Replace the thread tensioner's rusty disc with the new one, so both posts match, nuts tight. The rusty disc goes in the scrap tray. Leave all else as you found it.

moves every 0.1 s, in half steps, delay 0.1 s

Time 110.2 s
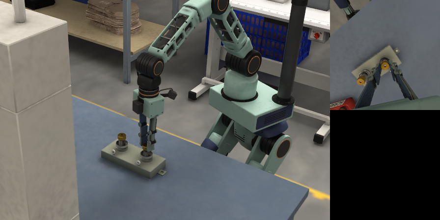C530 R494742617500600500551500414028e544640682

R499500499499612499500
R499500499497612500500
R499500499497612500500
R499500499497614500500
R499500499497610500500e512498492
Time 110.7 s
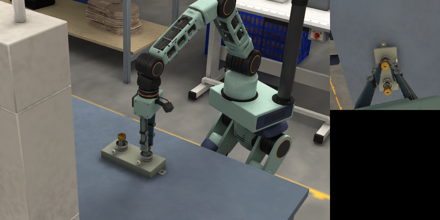C530 R494742616500600501450501413028e549640677

R499500499497612500500
R500500500496612502500
R500500500496612502500
R500500500499610501500
R500500500499610501500
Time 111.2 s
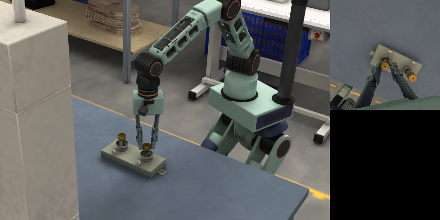C530 R494742616501600500400501500028e552640673

R500500500499594501500
R500500500500582500500
R500502500500570500500e520508480
R500500500500546500500
R500500500500516500500
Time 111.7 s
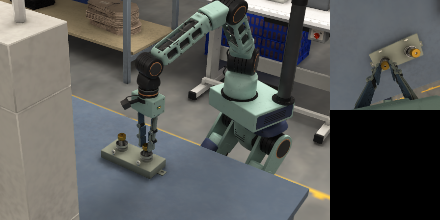C530 R494742616500600500429500570028e557642669

hold
hold
R500500500500500500510
R500500500500500500509
hold
hold
